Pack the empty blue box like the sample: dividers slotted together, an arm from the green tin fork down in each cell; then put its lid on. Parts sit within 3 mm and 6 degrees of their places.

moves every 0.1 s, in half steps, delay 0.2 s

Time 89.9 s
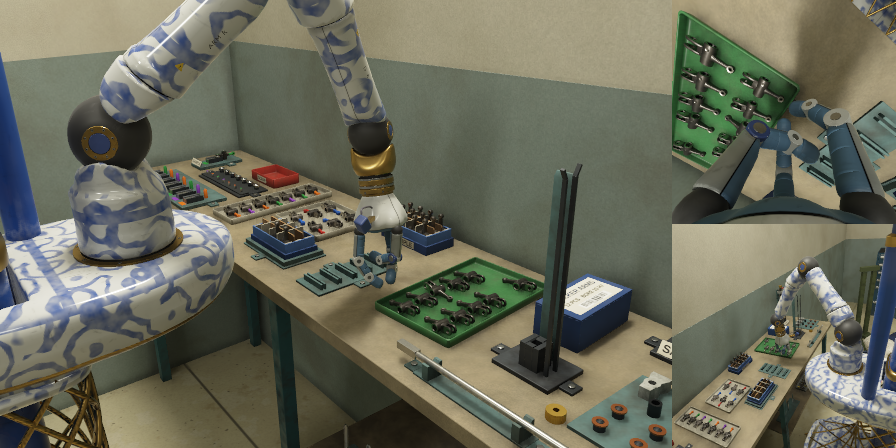C521 R518620493510598480438521576023t500528602i513508646m487508647e481491474

R516528474
R514528475
R509528484
R505522494
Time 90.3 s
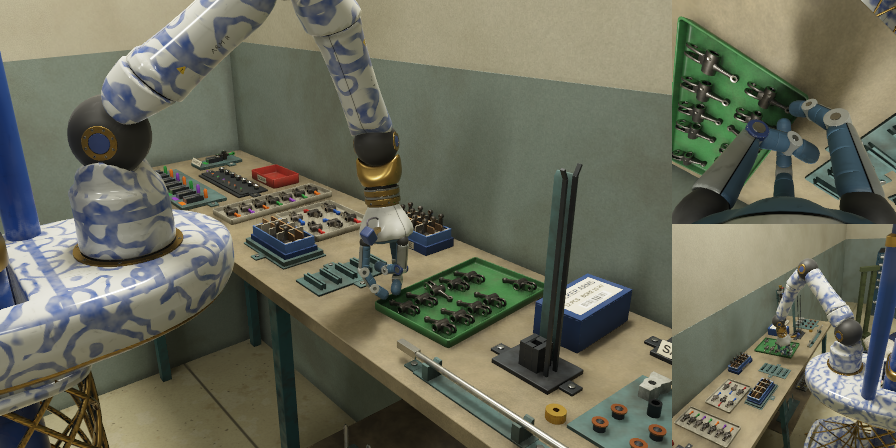C521 R521626489509598480438521576023t500528602i513508646m487508647e484495473

R501514499
Ri501500501m498501501
Ri502501502m496503503
Ri504502503m493505504
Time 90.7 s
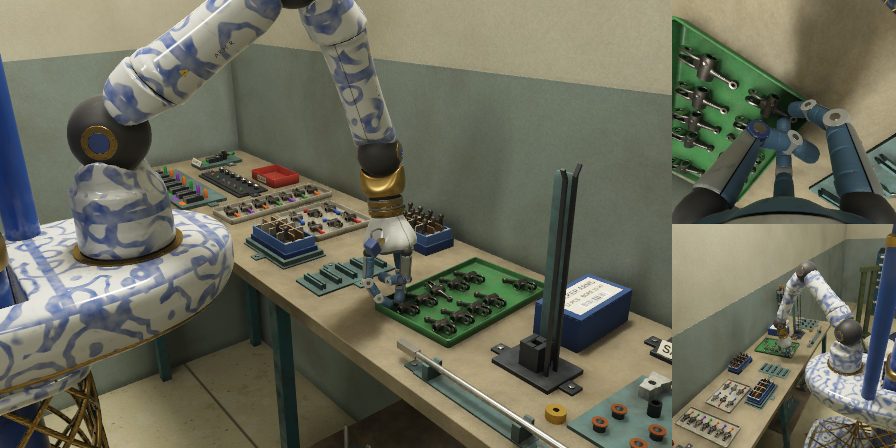C521 R522628488510598481438521575020t500528602i512507645m489506645e486497473

Rt500500499i493495499m508497499
Rt500500498i485491490m515492490
Ri486492490
Ri489497493m511496493
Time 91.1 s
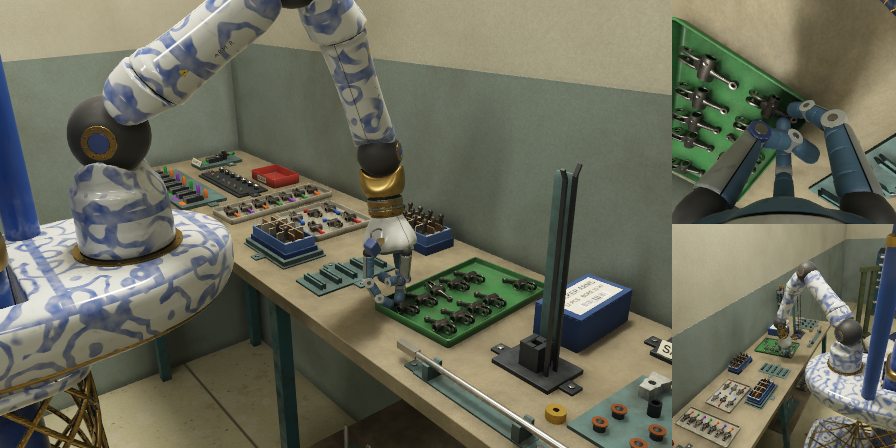C521 R522628488509598480438521576015t500528601i509503645m492504645e486497473

Rt500500501i490501495m510500495
Ri490502496
Rt500500502
hold
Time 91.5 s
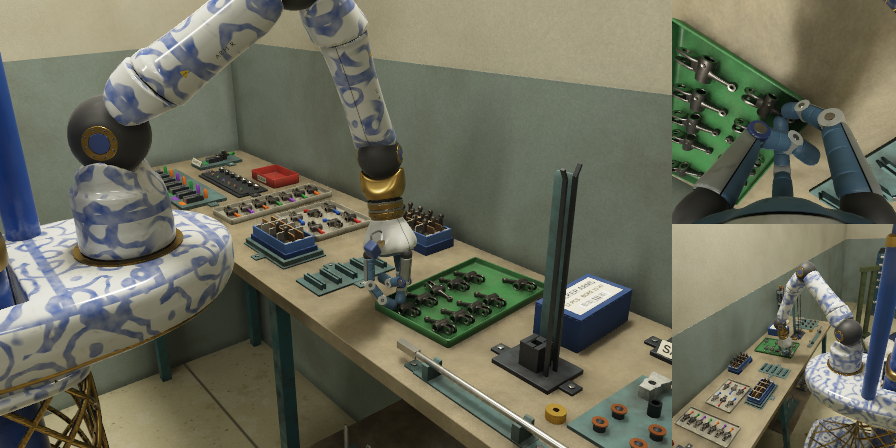C521 R522629488509598480438521576014t500528601i508501643m492501643e486497473

hold
Rt500500498
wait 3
R500482500
R500462500
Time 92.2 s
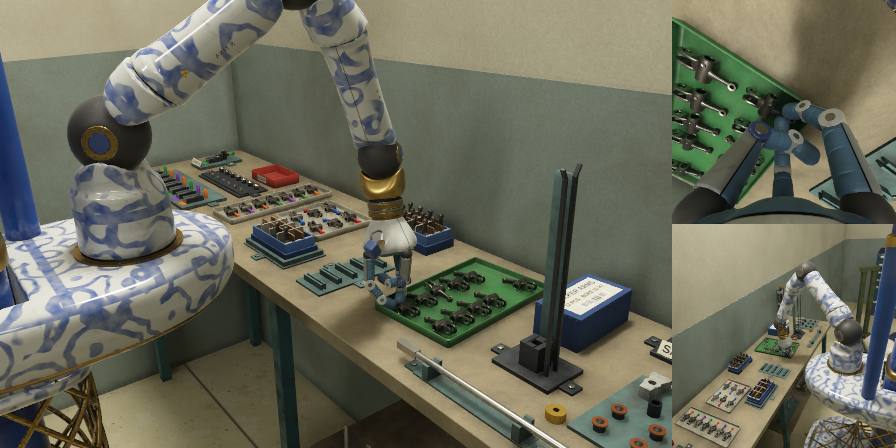C521 R522629488509598480438521575014t500528600i508502643m492501643e486497473

R496442504497496503500
R489434512496492507500
R470440532494480519500
R451454553491466530500
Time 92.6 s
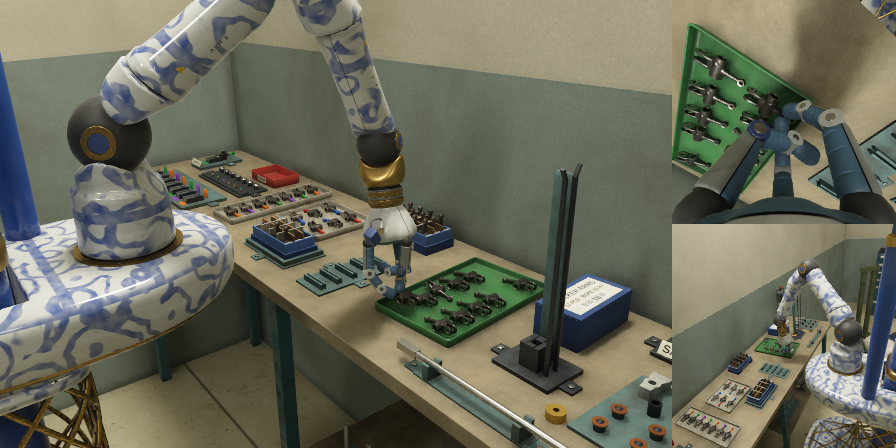C521 R521620489509597479436521574014t500528600i508502643m492502643e481490471

R441468568492456539500
R437478572493452540500
R435484574496454543500
R433486574498454544500e532542524
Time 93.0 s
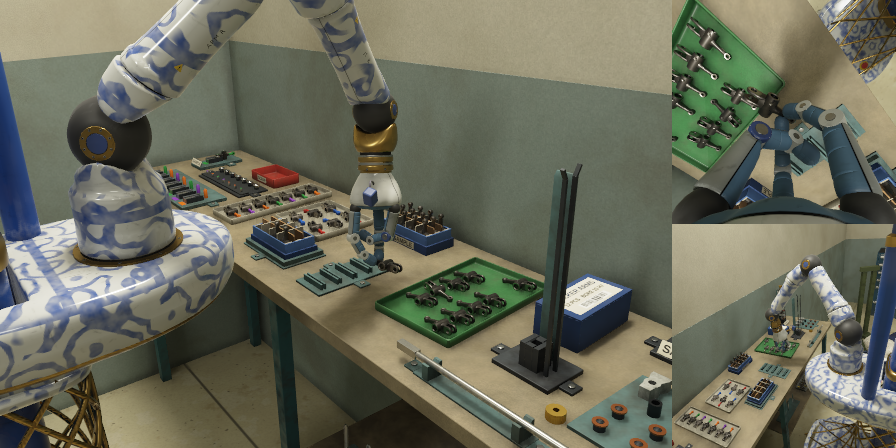C521 R510611500494596474416509554014t500528600i508502643m492502643e481491473

R433486574501454547500
R434486572504456547500
R435486574506458546500
R435486574509460546500
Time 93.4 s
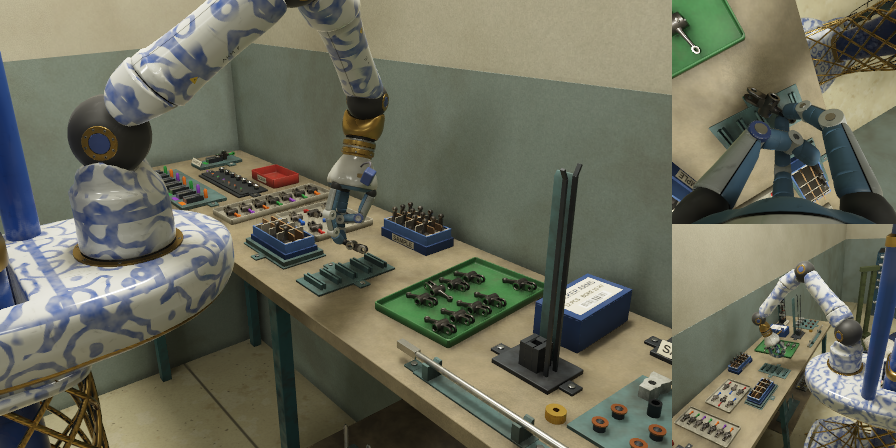C521 R495607515473591467405480523014t500528600i508502643m492502643e487500479

R433486574512460546500
R433486574513462548500
R434484572516464550500
R434486572519466550500
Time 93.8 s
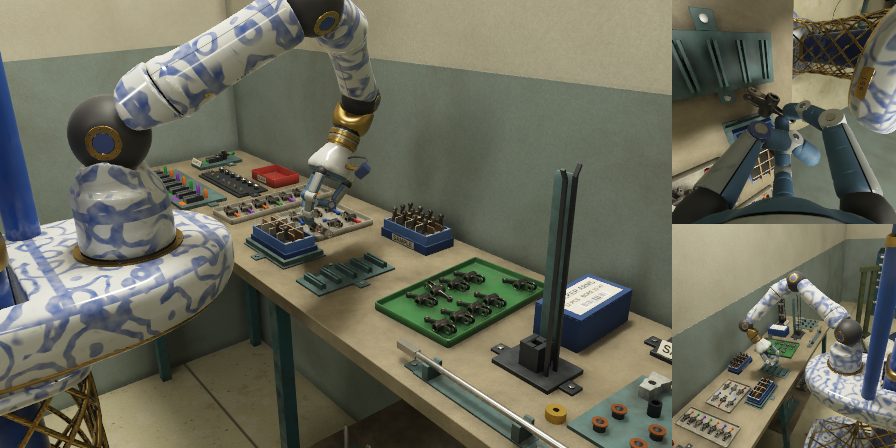C521 R480604531455581462414449492014t500528600i508502643m492502643e492512489

R435486571522468547500
R436490567522472547500
R446500556518478543500
R460512544512484538500
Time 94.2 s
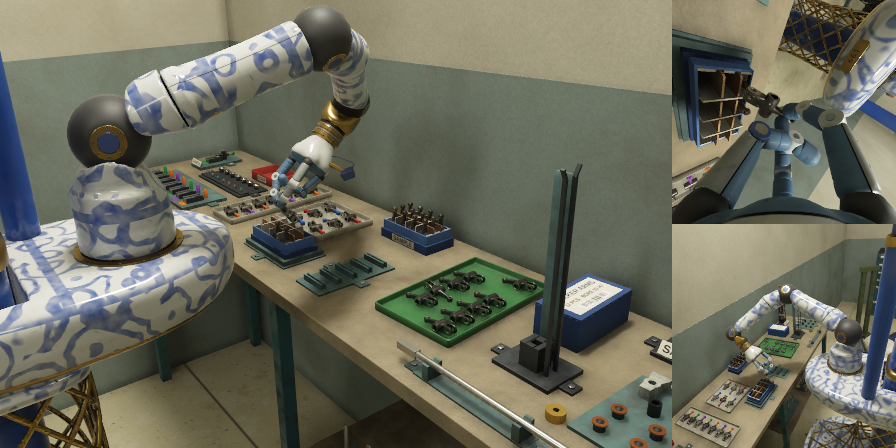C521 R466600546438567459443426465014t500528600i508502643m492502643e493526500

R477524525504492525500
R492530509498498514500
R500520500
hold
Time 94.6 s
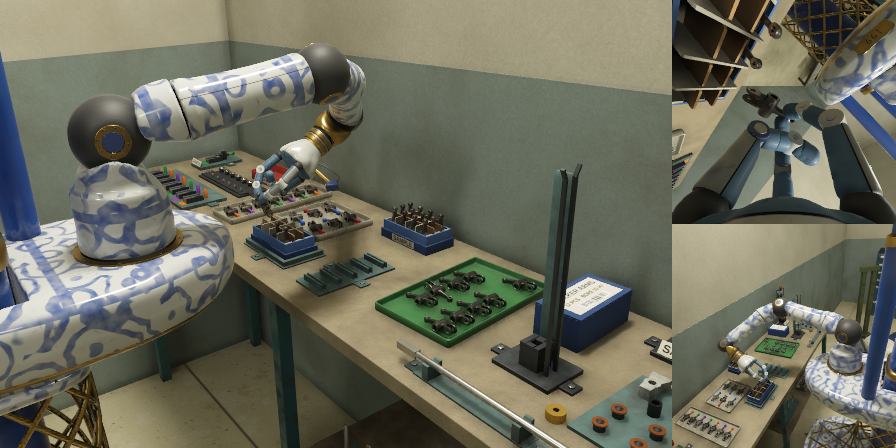C521 R458603553428554455466417455014t500528600i508502643m492502643e492538507

hold
hold
hold
R500502500501498501500t500498501i494500497m506499497
R499506501504496501500
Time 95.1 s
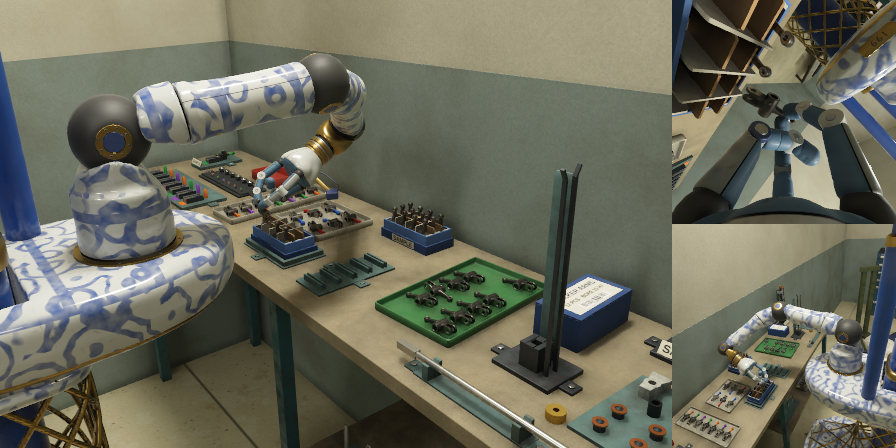C521 R458605553428553455467417456014t500528600i508502643m492502643e492539508

R499510501506494503500t500499500
R500512503t500500498
R506516505501496501500m506500497
R510520507t500501499i496500498m504500498
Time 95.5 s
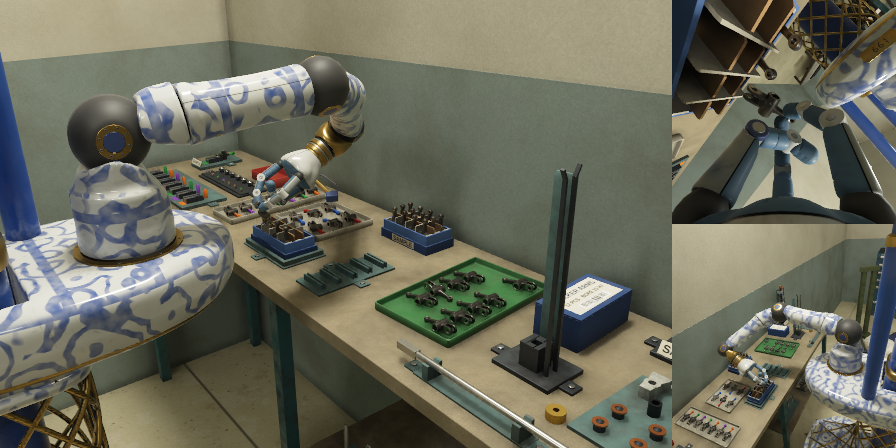C521 R458607554428553454469417453013t500527600i509502643m492501643e492541509

R515514511
R516506512
R512506508
R506508500
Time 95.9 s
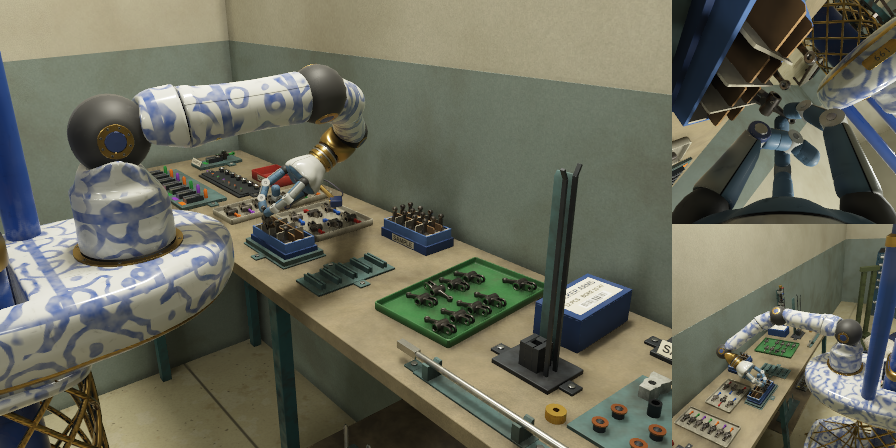C521 R461610556428552454470417452015t500528599i509503644m492502643e490545512

R504510496
R504510496
R501510501493500493500
R499510507484500488500
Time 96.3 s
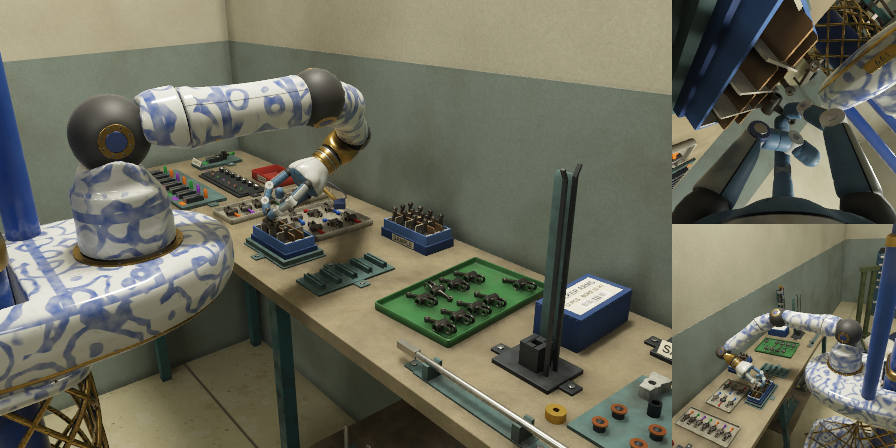C521 R462612556429552454470417452015t500528599i509503644m492502643e490546512

R496512510478500485500
R498514509478500485500
R500512508487500491500
R505510507
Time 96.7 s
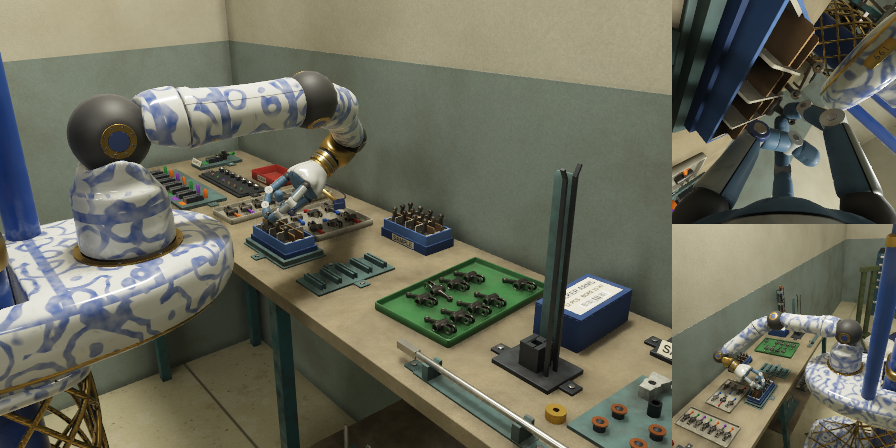C521 R462615557433552447462415464015t500528599i509503644m491502643e485548518

R507510504
R507510504
hold
hold
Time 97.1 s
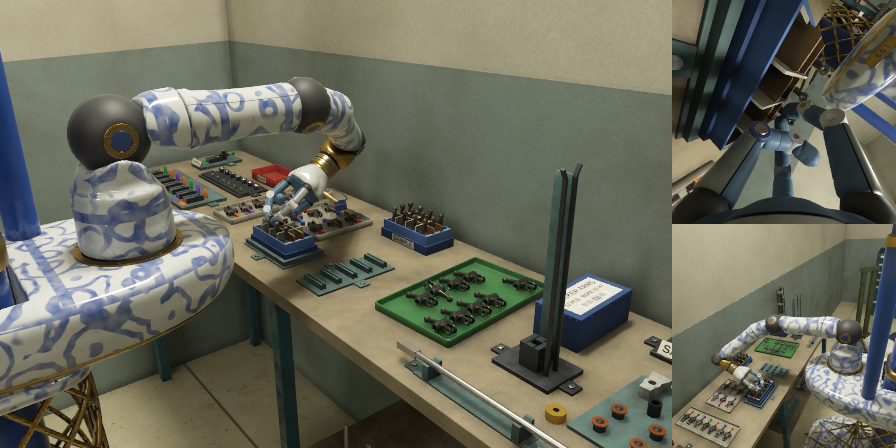C521 R463617558434552446461415466015t500528599i509503644m491502643e484551521

hold
Rt500499500i502501500m498501500
hold
hold
Ri502502500m498502500
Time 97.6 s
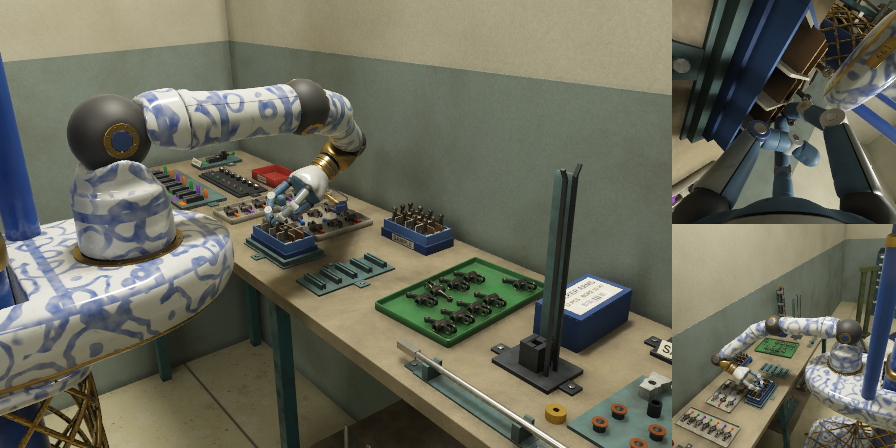C521 R463617558434552446461415466016t500528599i510503644m491502643e483551521

hold
Rt500499500i502501500m498501500
Ri502502500m497502501
Ri502502502m498503502
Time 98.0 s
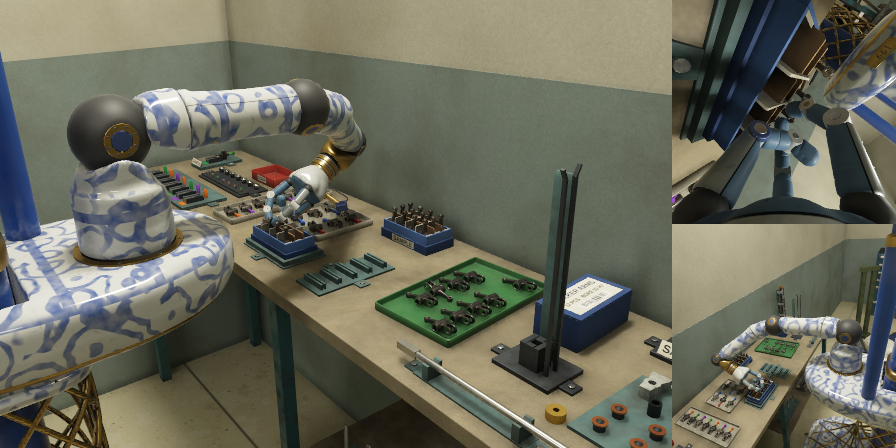C521 R463617558434552446461415465019t500527599i512505644m488504643e483551521

Rt500500498i500501501m500502501
Ri498500501m502501501
Rt500501499i499500501m501501501
hold
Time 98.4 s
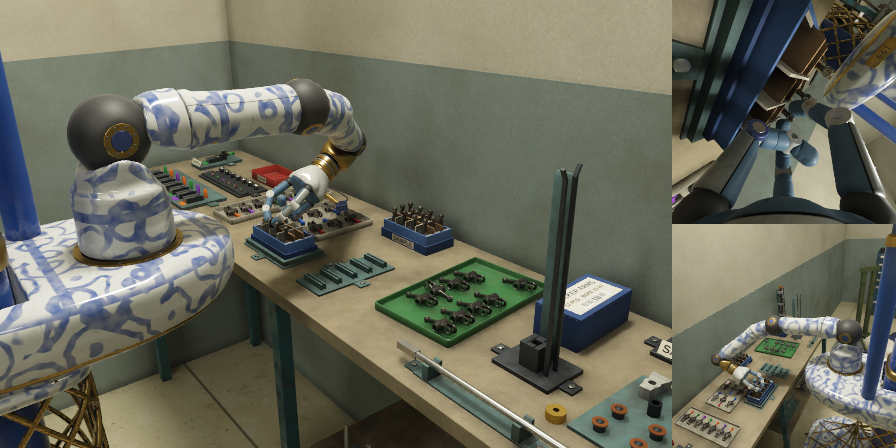C521 R463617558434552446461415465020t500526597i513506645m487506645e483551521

R501498501501500499500t500502505i501501502m499501502
R507486504504500493500i500501501
R513472506509500487500
R517460505513502477500t500500499
R521454498513506468500t500499498e524418456
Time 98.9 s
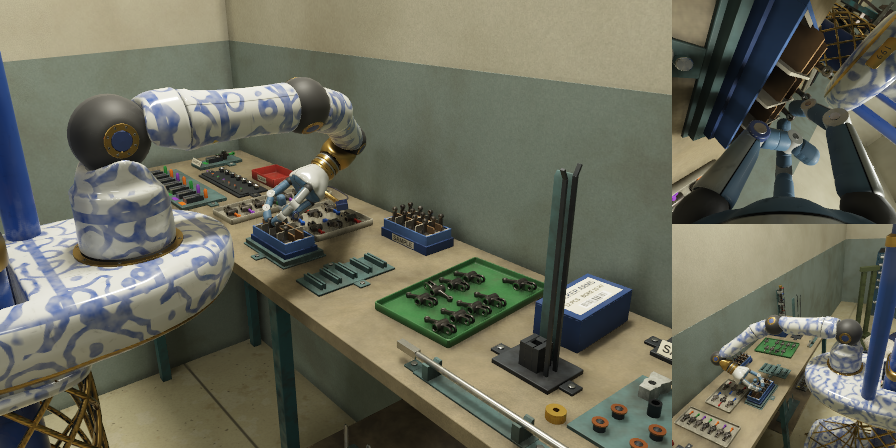C521 R464615559436555447458417464023t500528602i513507647m487507647e484546520

R542464481507514460500e522414449
R565480467496522453500e515426454
R583492459489530452500e510438460
R589500456487534452500
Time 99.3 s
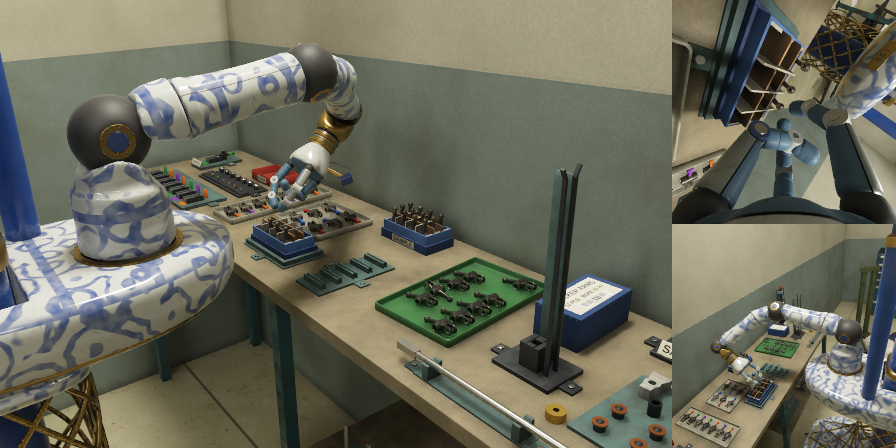C521 R472608557449573455436433463023t500528600i513508647m487507647e489529511

R593504455488536451500t500501501
R591504453489536452500t500501502
R591502453494538454500
R591502453496540453500
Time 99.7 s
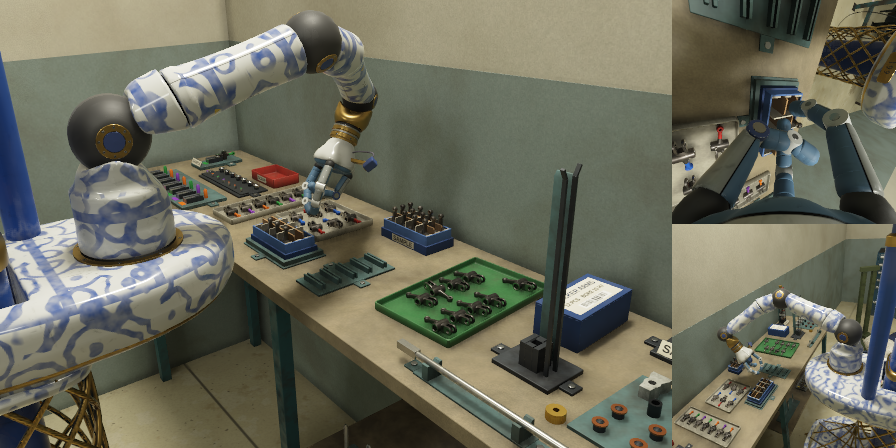C521 R491609548466585459410458487023t500528601i513508647m487507647e489519503

R591504453498540455500
R591504456501542455500
R590504455502542456500
R590504455505542456500
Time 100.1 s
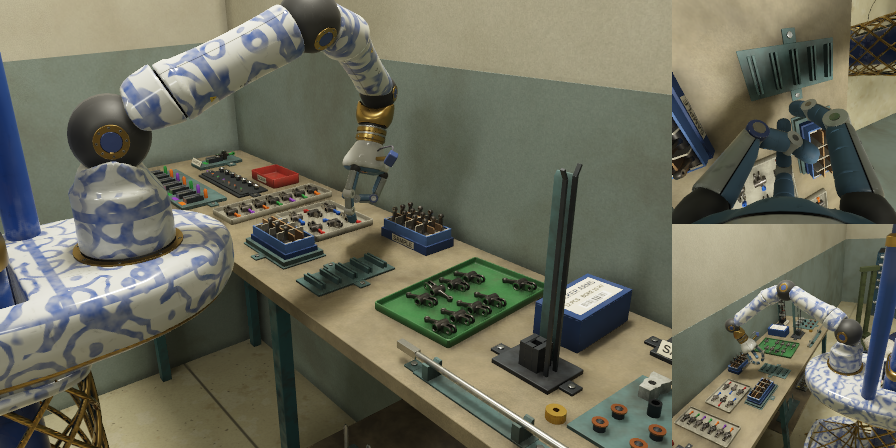C521 R511610539484592464402489517023t500529602i513508647m487507647e489512497

R591504453509544457500e501480466
R591504453511544458500
R588506454512542460500
R582512458514540464500
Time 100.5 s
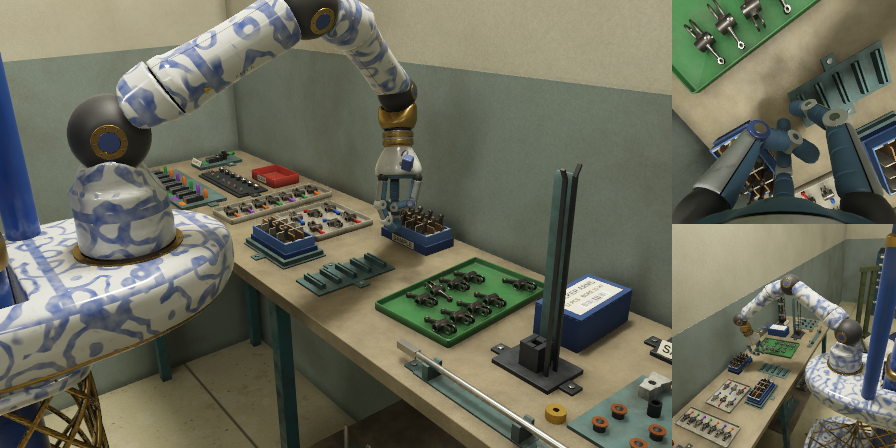C521 R531611530503596471414517548023t500529602i513508647m487507647e489508491

R565524464511530473500
R547538472508518483500
R526540483504508490500
R511534491
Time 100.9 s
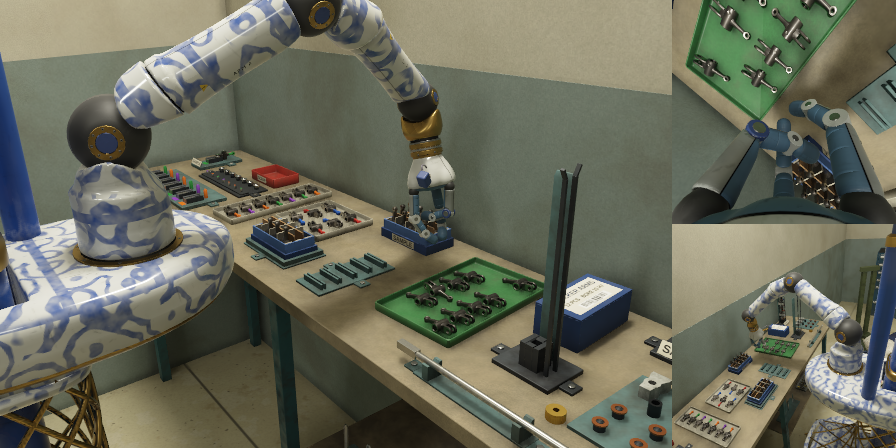C521 R548615521518596477434529569023t500529602i513508647m487507647e491509488

R501518496
hold
hold
hold
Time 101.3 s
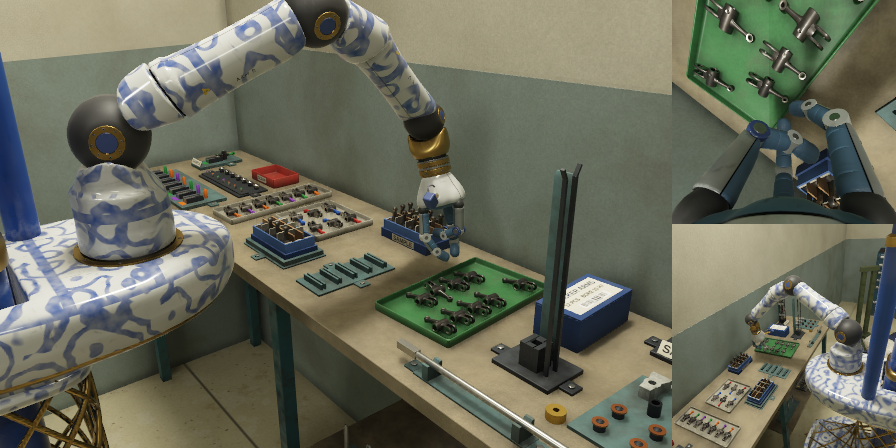C521 R550621519520595477437530571023t500529602i513508647m487507647e492511488

hold
R505510491
R513520482
R515528478
R513528480
